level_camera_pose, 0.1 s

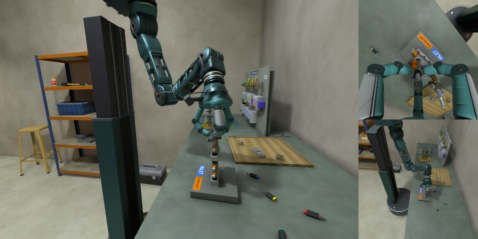R 102 161 493, 0 100 0, 0 0 100, 26, tips 0 -22 136, 18 11 137, -19 11 136. Base. Camera 342, -1 20 98, 100 3 0
R525540373500600500500500600026t500500500i500500500m500500500 B500500500

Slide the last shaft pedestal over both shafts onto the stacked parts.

R525539373500600500500500600026
